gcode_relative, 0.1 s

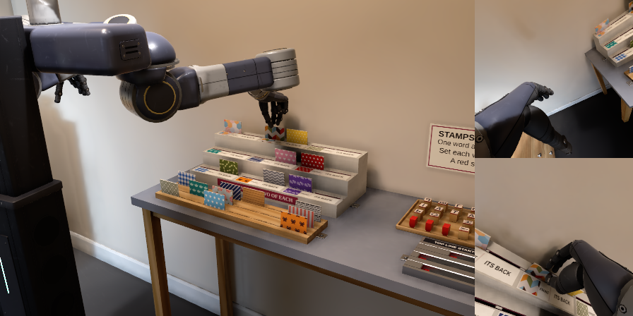R 701 -197 194, 18 -4 -98, 96 -19 19, 10, tips 16 34 125, 24 58 127, 7 58 126, -9 41 61, -21 40 55. L 372 350 320, 0 0 -100, -100 0 0, 96, tips 15 12 123, 21 -106 124, 4 -106 125, -13 -107 122, -28 -104 102. Base. Camera -626 -808 589, 82 47 -33, 48 -88 -5

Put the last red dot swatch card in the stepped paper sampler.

T1 G91 G1 X-15.4 Y-2.9 Z1.7 A0.1 B0.4 C0.5 S14.1
T1 M100 (index) -0.9 -0.2 0.4
T1 M100 (middle) -1.0 -0.1 0.1
T1 M100 (little) -0.1 0.0 2.2
T2 G91 G1 X0.0 Y0.3 Z-0.1
